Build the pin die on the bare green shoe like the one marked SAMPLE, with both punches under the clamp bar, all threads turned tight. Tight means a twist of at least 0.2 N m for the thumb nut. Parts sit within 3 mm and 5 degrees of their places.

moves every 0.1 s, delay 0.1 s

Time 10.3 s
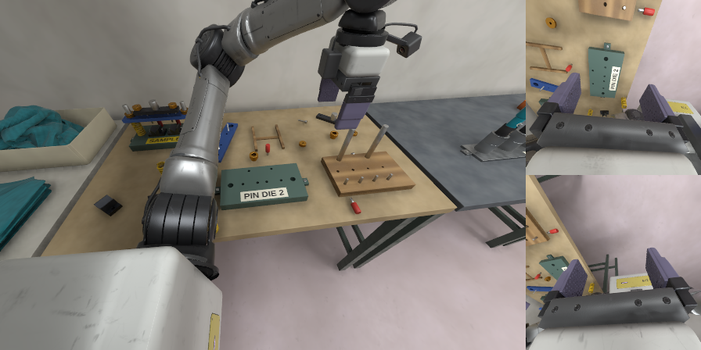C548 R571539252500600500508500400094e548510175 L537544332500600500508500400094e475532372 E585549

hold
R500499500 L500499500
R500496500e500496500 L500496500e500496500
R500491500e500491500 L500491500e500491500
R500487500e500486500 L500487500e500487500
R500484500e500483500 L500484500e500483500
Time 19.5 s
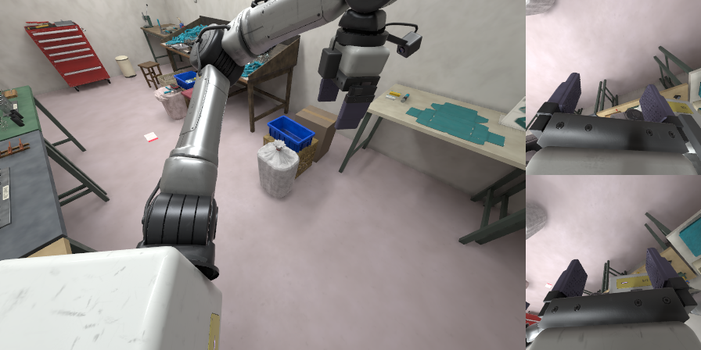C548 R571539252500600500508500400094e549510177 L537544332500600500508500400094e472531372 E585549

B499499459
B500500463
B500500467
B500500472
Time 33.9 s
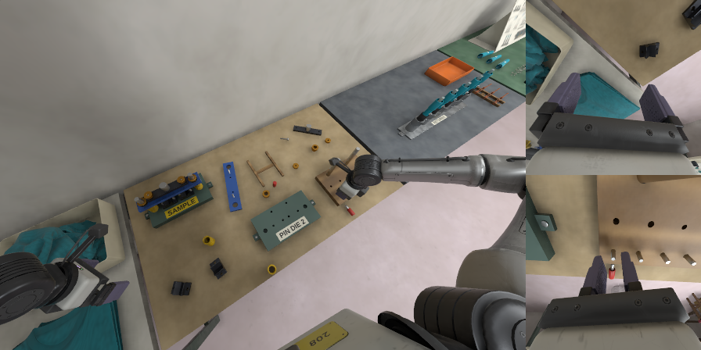C562 R580661315500600500570500572026e644572286 L406624244500600500590500457094e367560175 E476562

R499516500
R500510500
hold
hold
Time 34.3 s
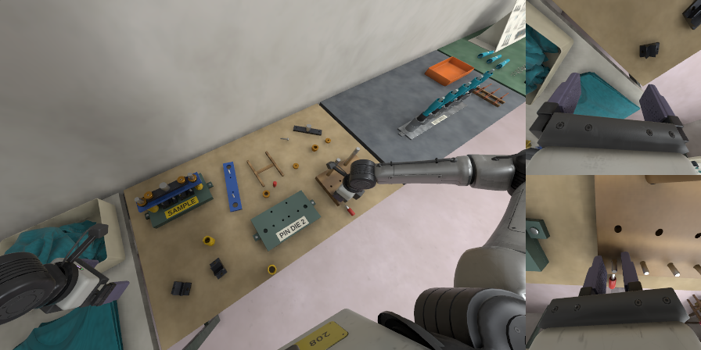C562 R579667315500600500570500572026e641574289 L406624244500600500590500457094e367560175 E476562

hold
R500500500500501500474
hold
R500500500500500500500
hold
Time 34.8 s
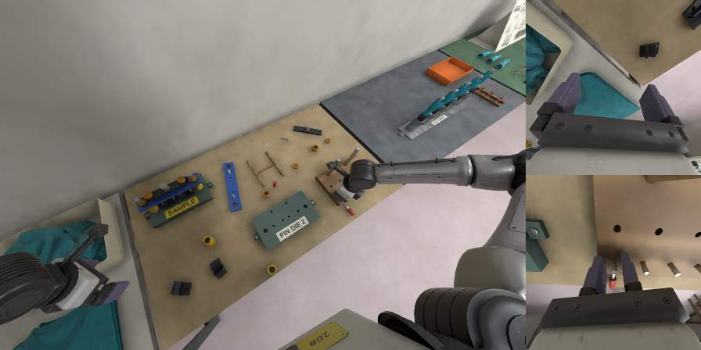C562 R580667315500600500570500571023e641574289 L406624244500600500590500457094e367560175 E476562

hold
hold
hold
hold
R500494499
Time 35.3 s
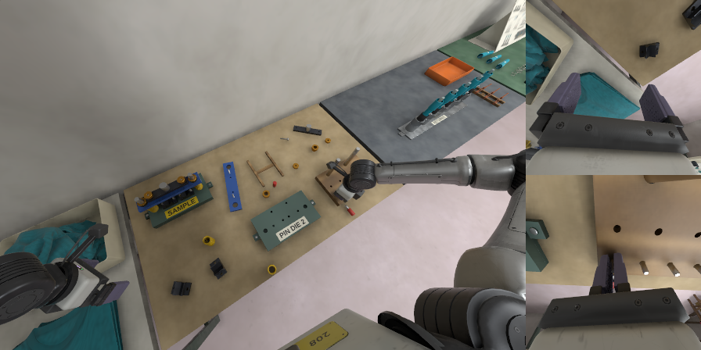C562 R580667315500600500570500571007e641574289 L406624244500600500590500457094e367560175 E476562

R499482499
R490474496500501500500
R474473489500502500500
R462477484500504500500 L499500500
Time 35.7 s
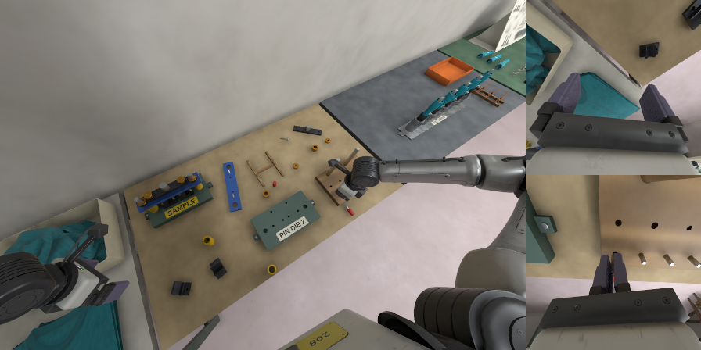C562 R578660314500600500571500571007e643572287 L406624244500600500590500457094e367560175 E476562

R456482482500504500500
R455487481499505500500
R454490480499505501500
R453492480500505501500
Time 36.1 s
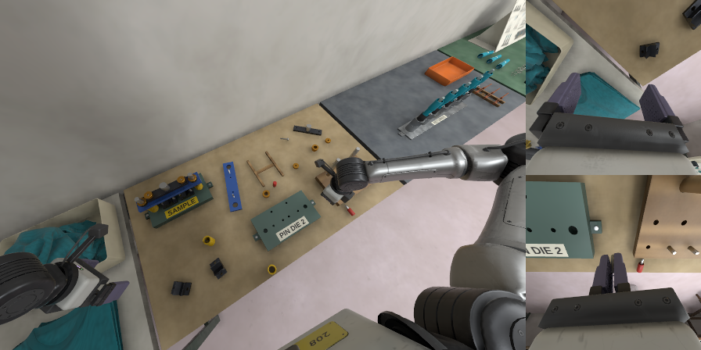C562 R560652307501600500575499566007e634573298 L406624244500600500590500457094e367560175 E476562

R453494480500505500500
R453496480500506500500
R453498480500506501500
R454501480500505501500
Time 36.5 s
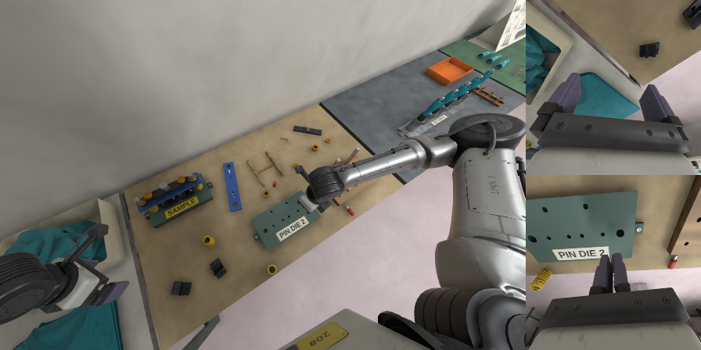C562 R539649298500600500580499560007e615576312 L406624244500600500590500457094e367560175 E476562

R454505480500505500500e444513522
R456510481500505500500e442515516
R459518483499504500500e449520510
R470524487499503501500e463522503
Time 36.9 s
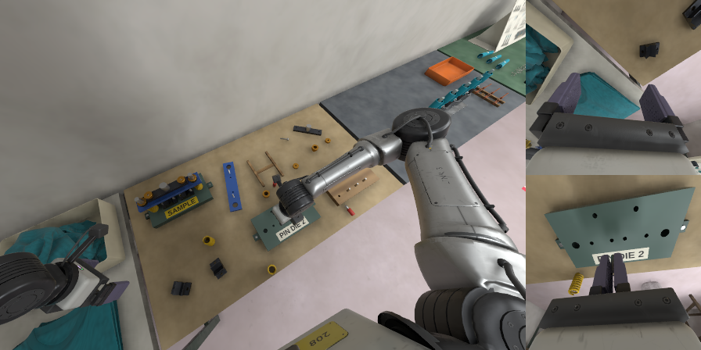C562 R519651289500600501585499553007e591583322 L406624244500600500590500457094e367560175 E476562

R486525493
R497518498
R500509500
hold
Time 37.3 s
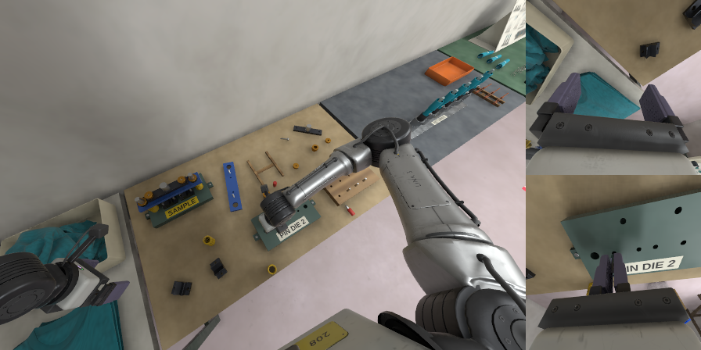C562 R511661285500600500586501551007e580591322 L406624244500600500590500457094e367560175 E476562

hold
hold
R502500499
R503500499
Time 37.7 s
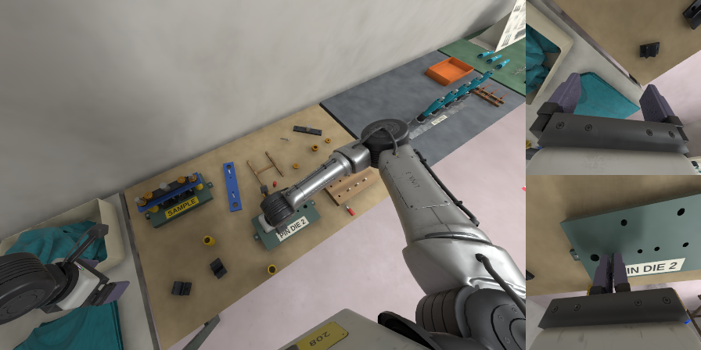C562 R511661285499600500586501551007e580591322 L406624244500600500590500457094e367560175 E476562

R502501499
R500502499
R500505500
R500507500
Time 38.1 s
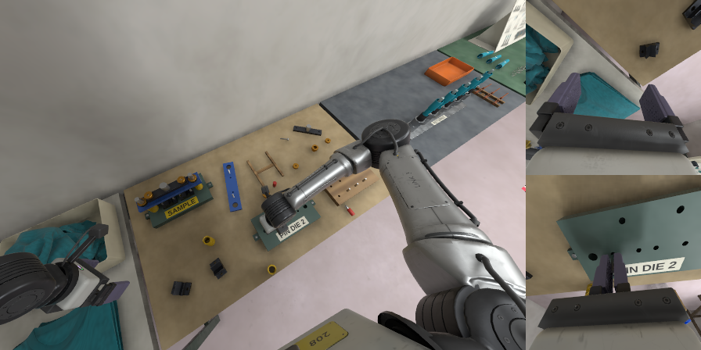C562 R512662285499600500586501551007e581591322 L406624244500600500590500457094e367560175 E476562

R500505500
hold
hold
R502505499500500499500
R503509498500500498500
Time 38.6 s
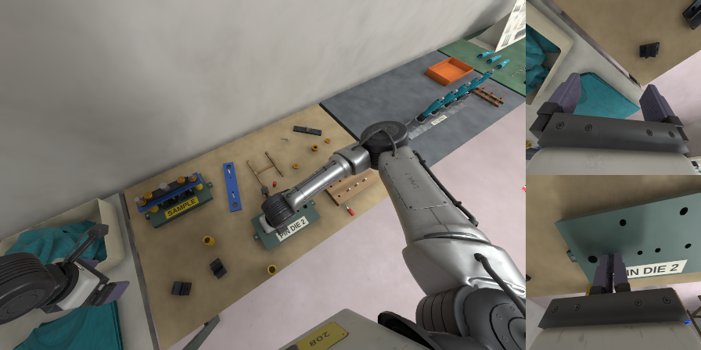C562 R512663285499600500586501551007e581592321 L406624244500600500590500457094e367560175 E476562

R504511498
R504512499
R504514499
R504516499
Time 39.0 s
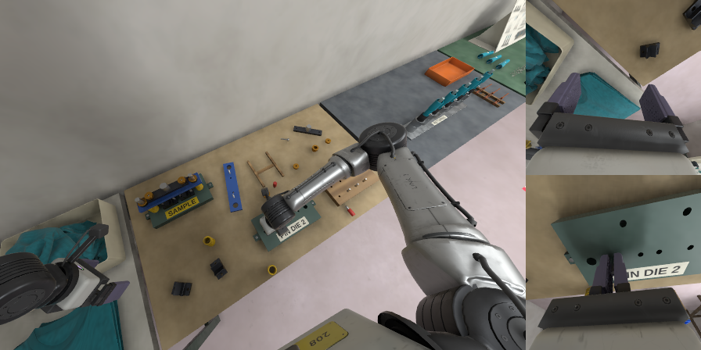C562 R512665285500600500586500551007e581594321 L406624244500600500590500457094e367560175 E476562

R504517499
R505517498499501498500
hold
R505511498
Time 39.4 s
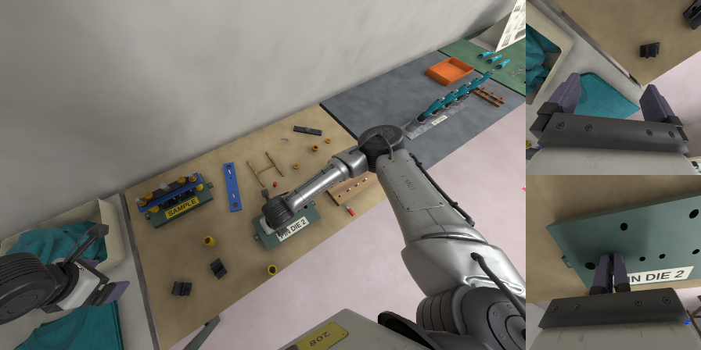C562 R512668285500600500586500551007e581595320 L406624244500600500590500457094e367560175 E476562

R503505499500500499500
R500499500500500500500
R500498501
hold
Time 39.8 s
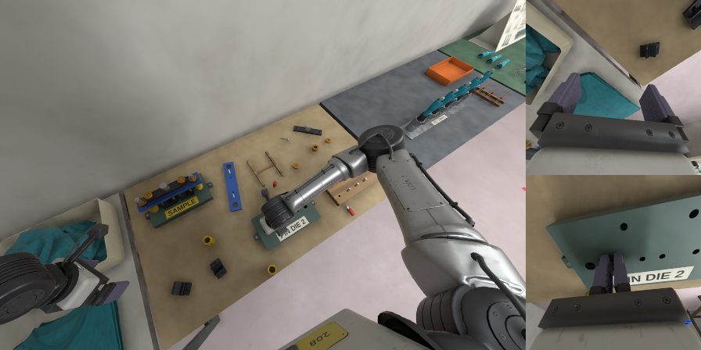C562 R512667285500600500586500551007e581595321 L406624244500600500590500457094e367560175 E476562

hold
hold
R500498500500500500519
hold
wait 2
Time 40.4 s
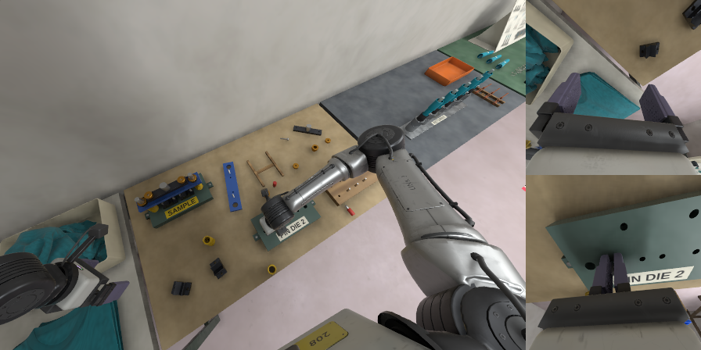C562 R512667285500600500586500551011e581595321 L406624244500600500590500457094e367560175 E476562

R500500500
hold
hold
hold
R500486500e500490503
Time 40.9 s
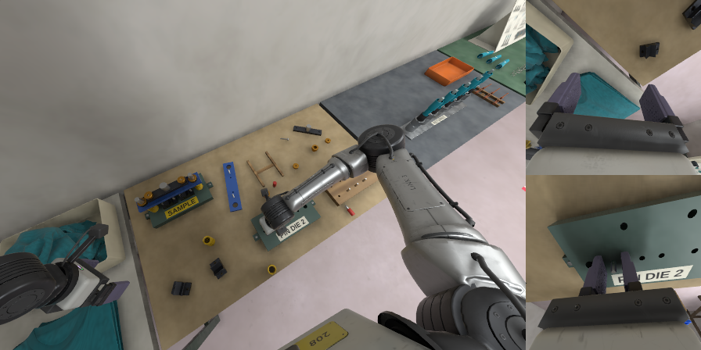C562 R512667285500600500586500551026e580595321 L406624244500600500590500457094e367560175 E476562

R501471501e502481505
R508460505e512473505
R516456508e523469503
R528460512e536470497
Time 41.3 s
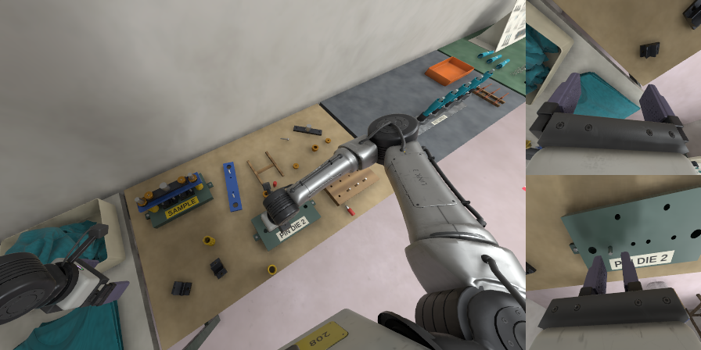C562 R514653286500600500586500551026e583587322 L406624244500600500590500457094e367560175 E476562

R538469517e551473490
R545479520e558478482
R548487522
R549494522
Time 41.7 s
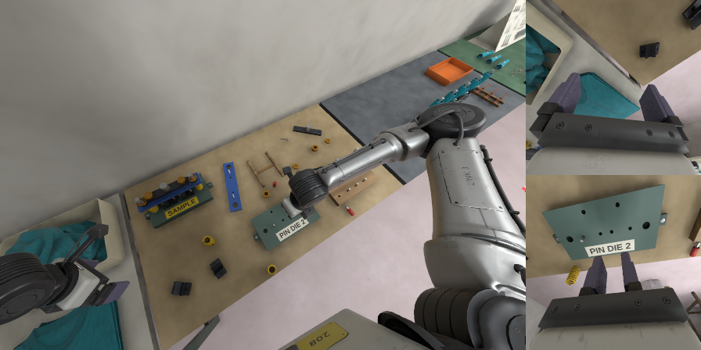C562 R531641294500600500586500551026e603575318 L406624244500600500590500457094e367560175 E476562

R550499522
R549503523
R549506523
R549509522
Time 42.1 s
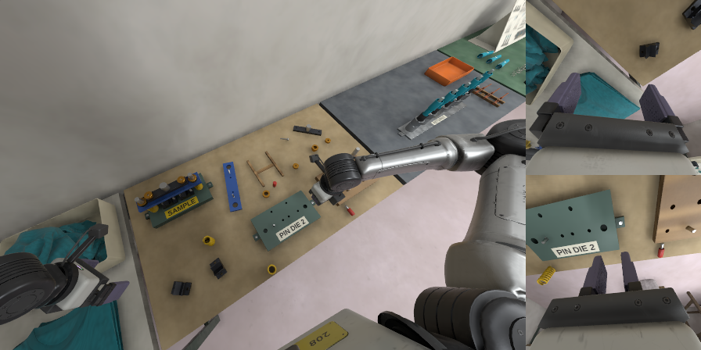C562 R553641304500600500586501551026e629572303 L406624244500600500590500457094e367560175 E476562

R549511522
R548513522
R547516522
R544521520
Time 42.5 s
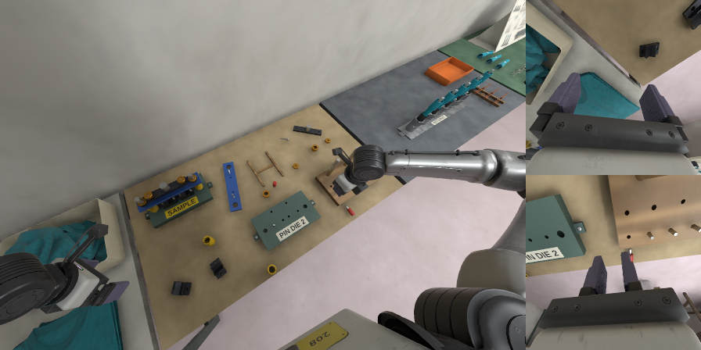C562 R574646314500600500586501551026e644571286 L406624244500600500590500457094e367560175 E476562

R540524518
R528525513
R515523507
R504514503
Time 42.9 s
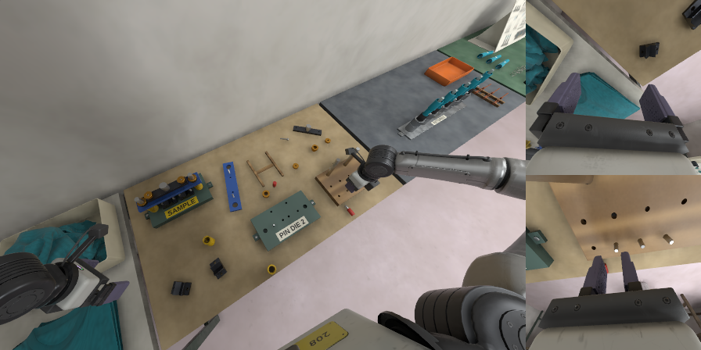C562 R589657320500600499586500551026e648571279 L406624244500600500590500457094e367560175 E476562

hold
hold
hold
hold
R499508500
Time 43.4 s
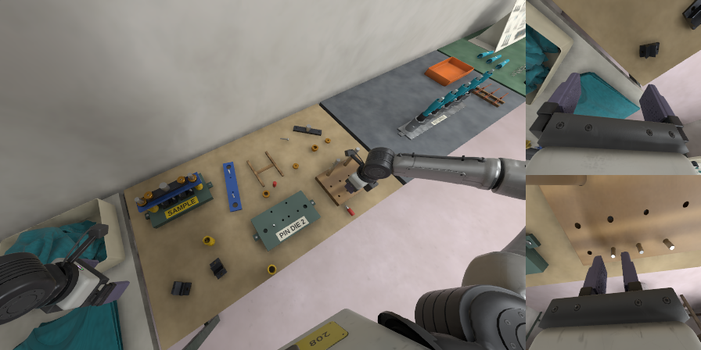C562 R590659321500600500586500551026e648572280 L406624244500600500590500457094e367560175 E476562

R499517501
R499520501
R499517500
R500510500
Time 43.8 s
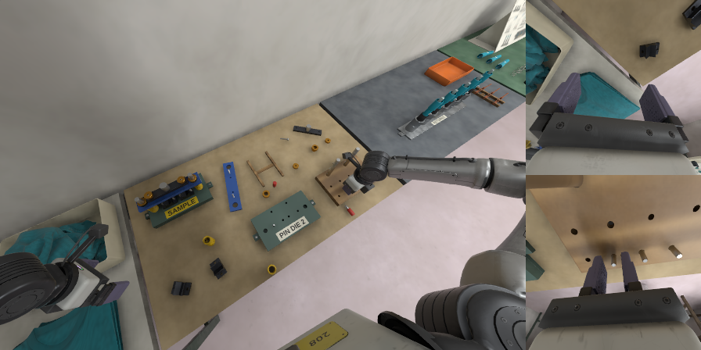C562 R589665321500600500586500551026e646574283 L406624244500600500590500457094e367560175 E476562

Re499498503
hold
R500499500
hold
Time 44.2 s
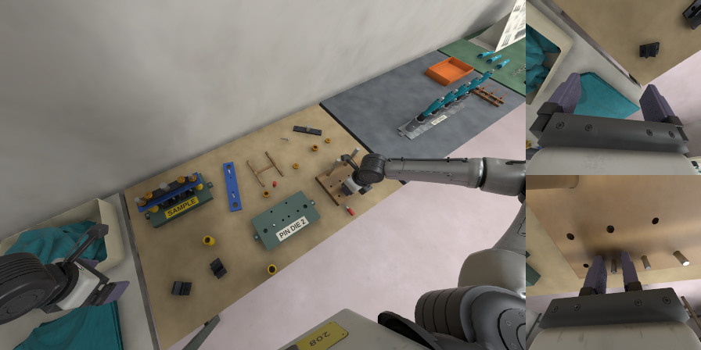C562 R589667321500600500586500551026e645574284 L406624244500600500590500457094e367560175 E476562

hold
hold
R500500500500501500474
hold
hold
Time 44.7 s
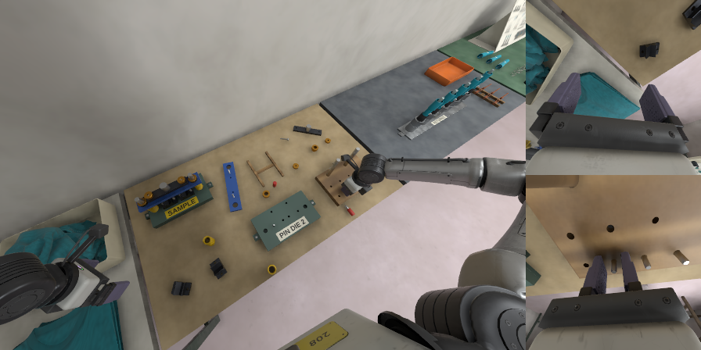C562 R589667321500600500586500551026e645574284 L406624244500600500590500457094e367560175 E476562

hold
hold
hold
R499493500
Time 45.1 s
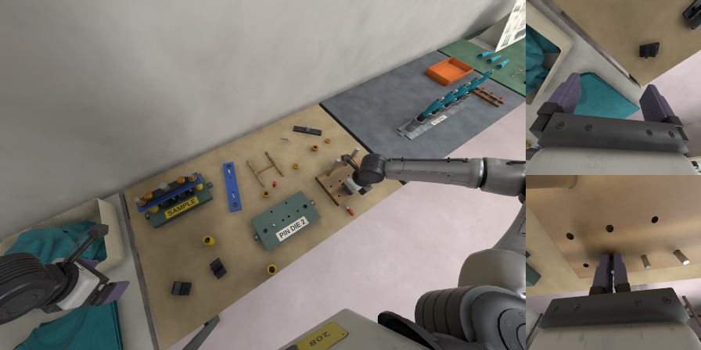C562 R589667321500600500586500550007e645574284 L406624244500600500590500457094e367560175 E476562

R498481500
R489474495
R474473488
R462477484
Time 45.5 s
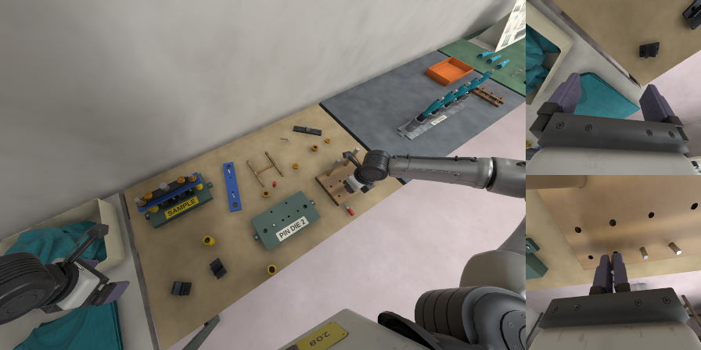C562 R587660320500600500586500550007e646572282 L406624244500600500590500457094e367560175 E476562

R457482482
R455487480e480501527
R454490479e476500531
R454492480e469502534
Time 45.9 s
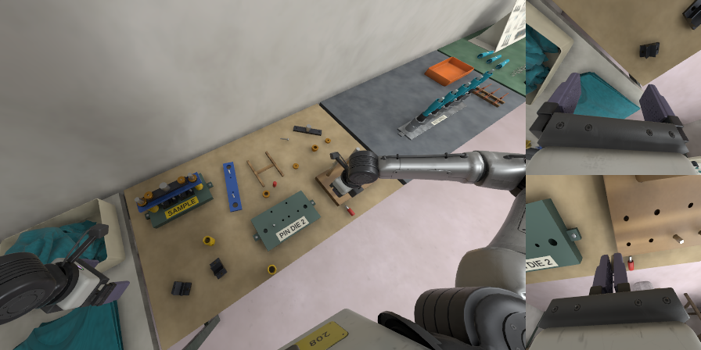C562 R569652312500600500586500550007e641573290 L406624244500600500590500457094e367560175 E476562

R453494480
R453496480
R453498479
R453502479
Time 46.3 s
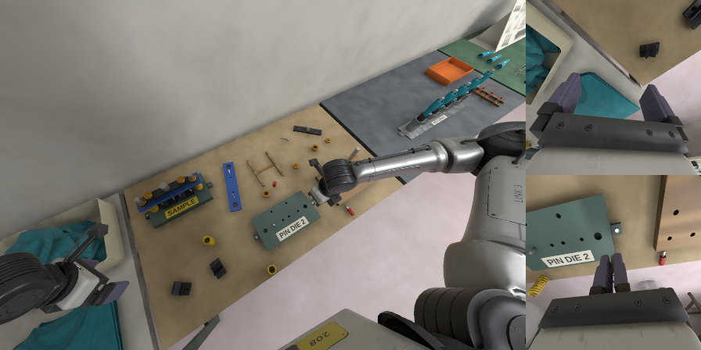C562 R549649303500600500586500550007e626574305 L406624244500600500590500457094e367560175 E476562

R453505479
R456511480e447515524
R460518482e449517518
R470523487
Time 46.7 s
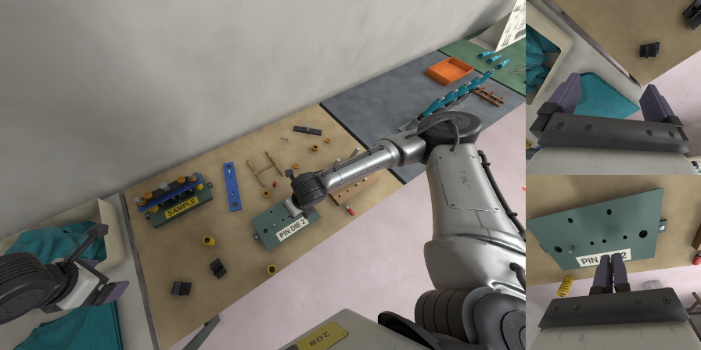C562 R529652294500600500586500550007e603581318 L406624244500600500590500457094e367560175 E476562

R485525493
R496519498
R501508500
hold
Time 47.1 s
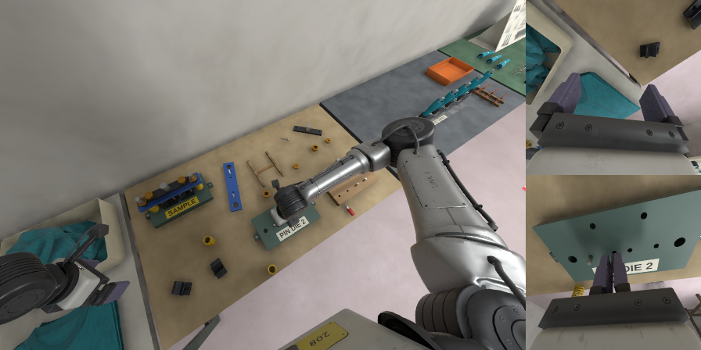C562 R520661290500600500586500550007e592588320 L406624244500600500590500457094e367560175 E476562

hold
R500500500
R500501500
R500502500
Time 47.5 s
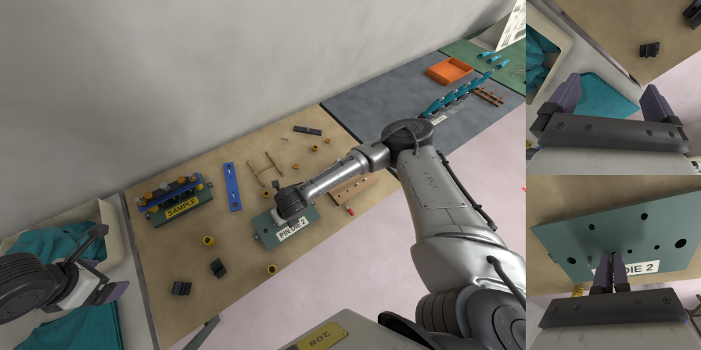C562 R521662290500600500586500550007e592589320 L406624244500600500590500457094e367560175 E476562

R501504500
R501507500
R500506500
R500503500
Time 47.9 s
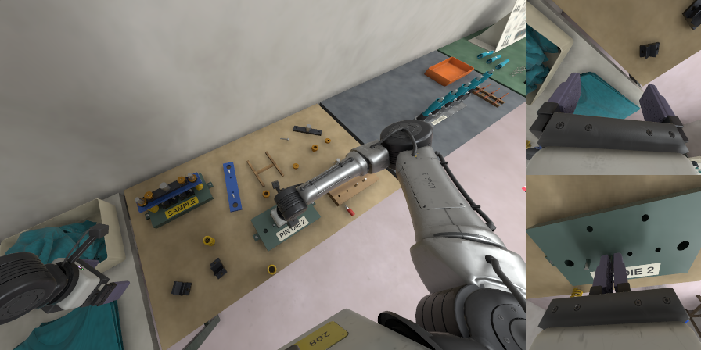C562 R521664290500600500586500550007e592590320 L406624244500600500590500457094e367560175 E476562

hold
hold
R501505499
R503509498499500499500
R503511498
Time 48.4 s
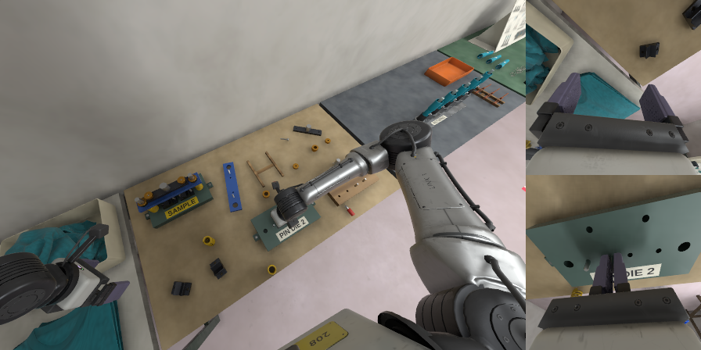C562 R521664290500600500586500550007e592590320 L406624244500600500590500457094e367560175 E476562

R503513498
R502514499
R503515499
R504515498500500499500
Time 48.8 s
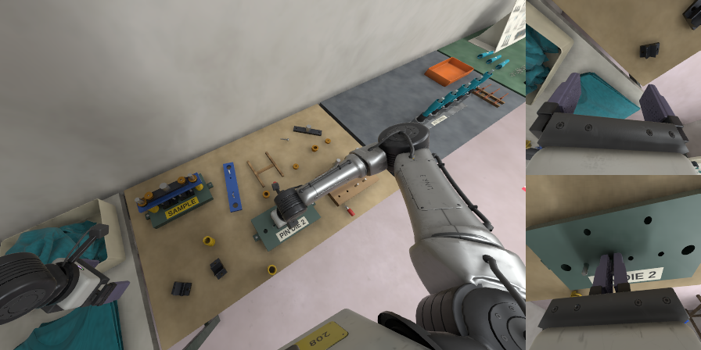C562 R521667290500600499586500551007e592592319 L406624244500600500590500457094e367560175 E476562

R505515498500500498500
R505514497
R505513498
R502507499500500499500e497501501
R500501500500500500500e497497502
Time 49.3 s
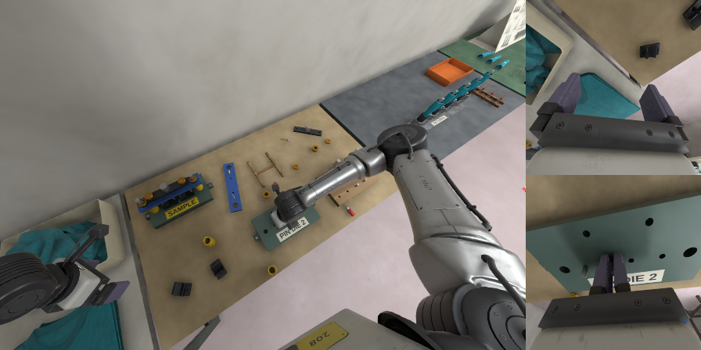C562 R521668290500600500586500551007e592593319 L406624245500600500590500457094e367560175 E476562

R499500500
hold
hold
hold
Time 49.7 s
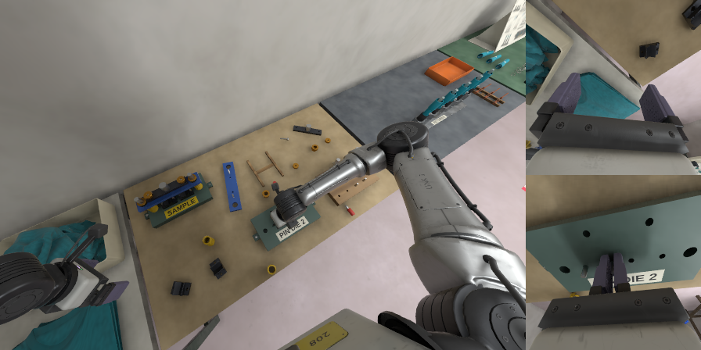C562 R521667290500600500586500551007e591591320 L406623244500600500590500457094e367560175 E476562

R499500500500500500519
hold
hold
hold
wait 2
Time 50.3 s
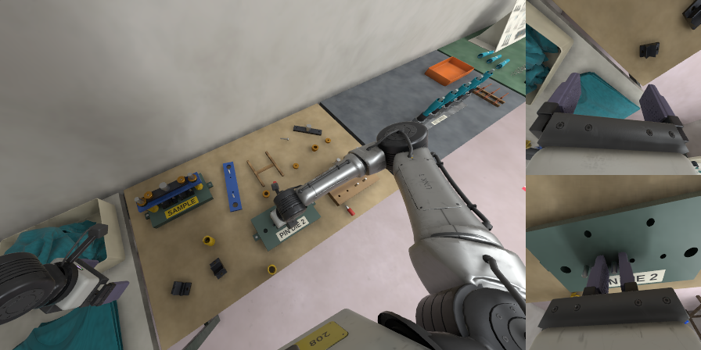C562 R521667290500600500586500551024e591591320 L406624244500600500590500457094e367560175 E476562

hold
hold
R500486500
R502472501
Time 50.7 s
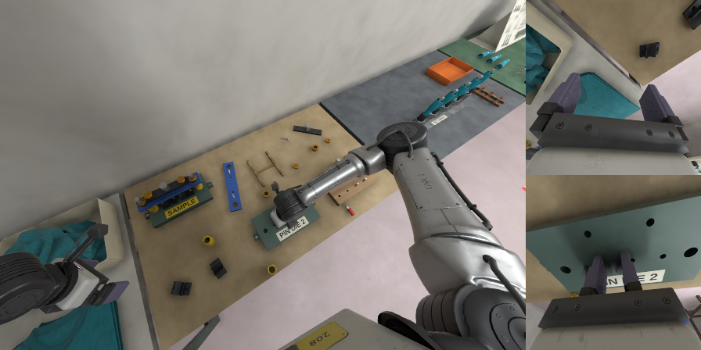C562 R521667290500600499586500551026e591591320 L406624244500600500590500457094e367560175 E476562

R510463506
R520461510
R532467514
R541477518e551475481
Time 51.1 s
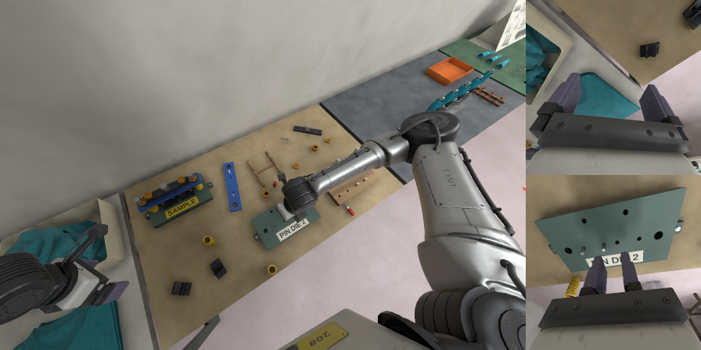C562 R527651293500600500586500551026e599582319 L406624244500600500590500457094e367560175 E476562

R546485521
R547490522
R548495521
R548498521
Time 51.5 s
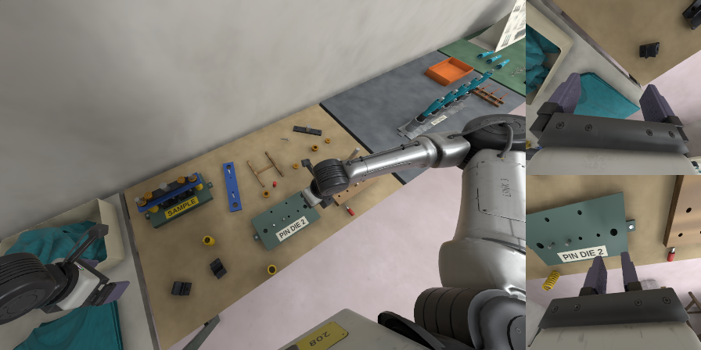C562 R547645302500600499586500551026e622574308 L406624244500600500590500457094e367560175 E476562

R548501522
R548503523
R547505523501500500500
R547507522
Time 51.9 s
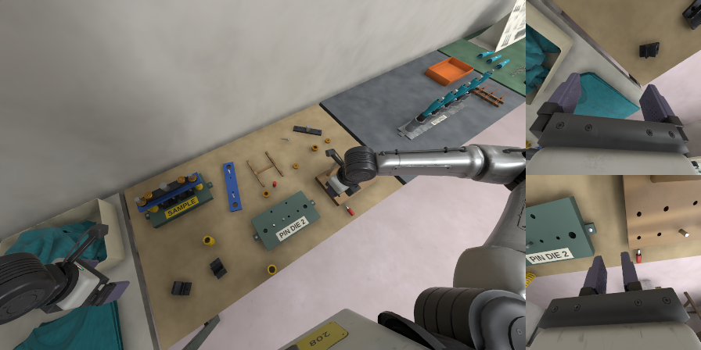C562 R568645312500600499586500551026e640572291 L406624244500600500590500457094e367560175 E476562

R547509521
R546511521
R545516521
R541520519
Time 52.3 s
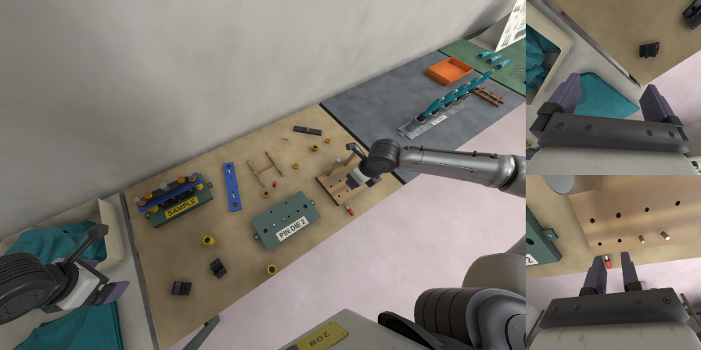C562 R588650322499600500586501551026e649571279 L406624244500600500590500457094e367560175 E476562

R528522512
R513521506
R504513502
R500504501
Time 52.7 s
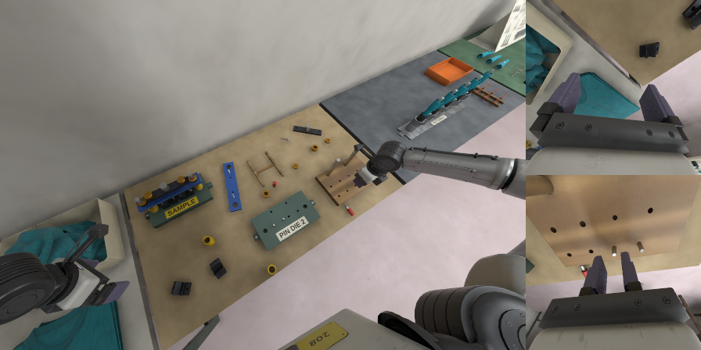C562 R599659326500600500586500551026e650571277 L406624244500600500590500457094e367560175 E476562

hold
R500500500
R500501500
R500508500
R500516500
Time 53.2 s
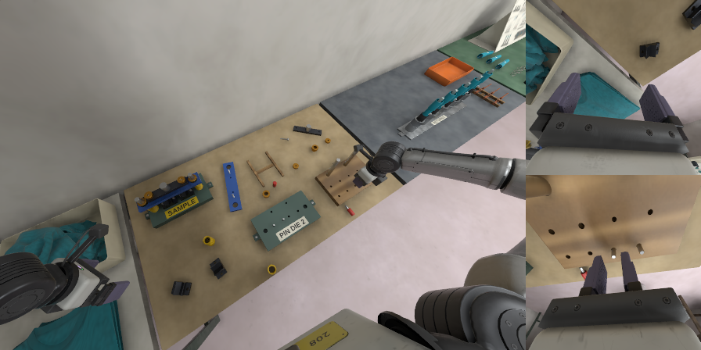C562 R599659327500600500586500551026e650571277 L406624244500600500590500457094e367560175 E476562

R499519501
R499517500
R500510500
hold
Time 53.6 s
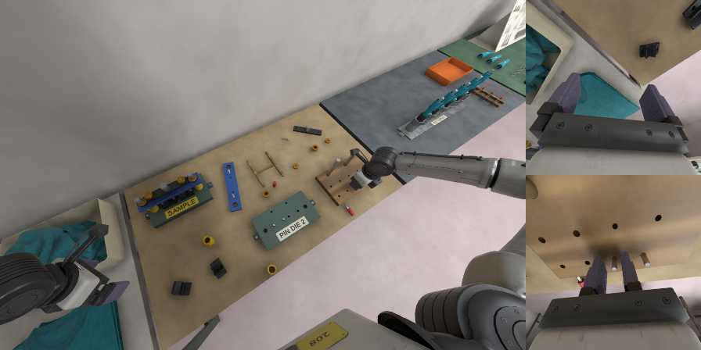C562 R599667327500600500586500551026e647573281 L406624244500600500590500457094e367560175 E476562

hold
hold
R500500500500500500474
hold
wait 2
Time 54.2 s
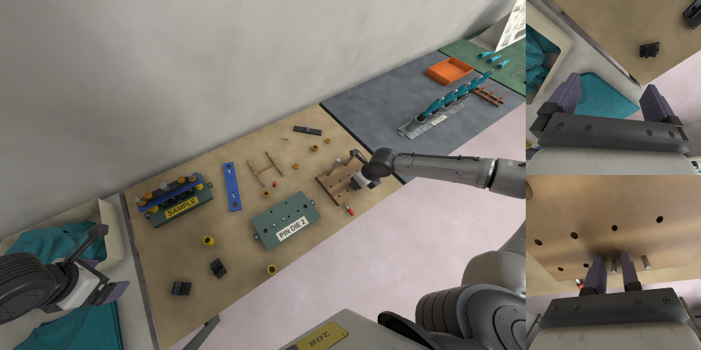C562 R599667327500600500586500551026e647573281 L406624244500600500590500457094e367560175 E476562

hold
hold
hold
hold
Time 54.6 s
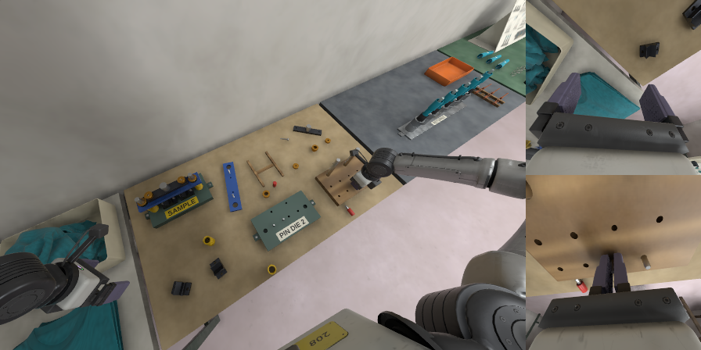C562 R599667327500600500586500551007e647573281 L406624244500600500590500457094e367560175 E476562

R500493500
R499481500
R494470498
R485463493
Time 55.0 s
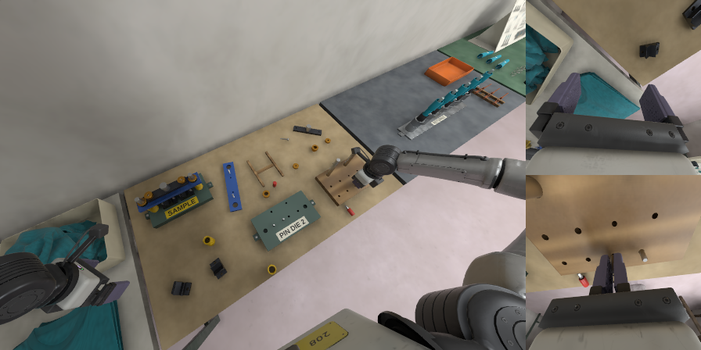C562 R599662326500600500586500551007e648572279 L406624244500600500590500457094e367560175 E476562

R474464488
R464471485
R458479482
R456486480e487500522
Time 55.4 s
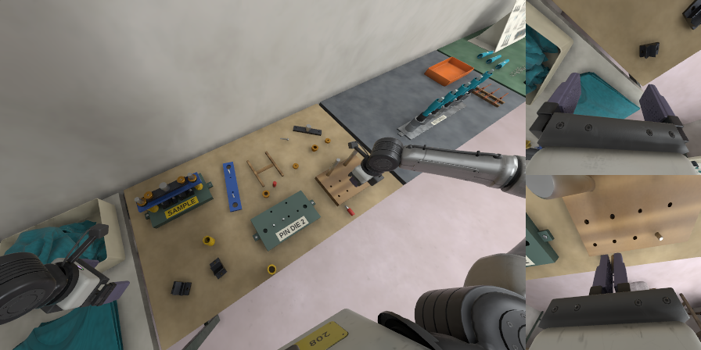C562 R586648321500600500586500551007e649571278 L406624244500600500590500457094e367560175 E476562

R455491480e483499528
R454495480e478500532
R454497480e472502535
R453500479
